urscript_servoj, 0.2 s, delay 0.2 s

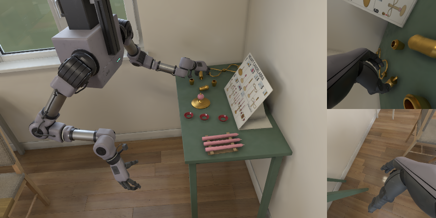R joints -46 12 132 0 -60 100, 242 -297 70, 36 55 -75, 26 -84 -48, 96, tips 15 -12 123, 26 105 124, 5 106 125, -16 106 122, -40 102 103. L joints -12 37 83 -20 -47 37, 400 637 69, -9 57 -82, -94 -33 -13, 52, tips 15 -13 124, 23 -80 125, 5 -80 125, -11 -40 66, -27 -38 59. Torso joints 520. Base. Camera 661 -943 1033, -28 73 -62, 96 27 -10
servoj([-0.8021, 0.2072, 2.3038, 0.0002, -1.0483, 1.7459]) # right
rq_move(0) # right
set_thumb([0.015, -0.012, 0.123]) # right
set_index([0.026, 0.105, 0.124]) # right
set_middle([0.005, 0.106, 0.125]) # right
set_ring([-0.016, 0.106, 0.122]) # right
set_little([-0.040, 0.102, 0.103]) # right
servoj([-0.2026, 0.6383, 1.4516, -0.3493, -0.8140, 0.6430]) # left
rq_move(117) # left
set_thumb([0.015, -0.013, 0.124]) # left
set_index([0.023, -0.080, 0.125]) # left
set_middle([0.005, -0.080, 0.125]) # left
set_ring([-0.011, -0.040, 0.066]) # left
set_little([-0.027, -0.038, 0.059]) # left
set_torso([0.520])
set_base([0.000, 0.000, 0.0000])

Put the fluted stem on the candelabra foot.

servoj([-0.8022, 0.2080, 2.3037, -0.0004, -1.0481, 1.7467]) # right
servoj([-0.1621, 0.6689, 1.2993, -0.3610, -0.7389, 0.4528]) # left
rq_move(116) # left
set_thumb([0.015, -0.012, 0.124]) # left
set_index([0.024, -0.080, 0.125]) # left
set_ring([-0.012, -0.040, 0.065]) # left
set_little([-0.027, -0.037, 0.058]) # left
set_base([0.000, 0.000, 0.0002])
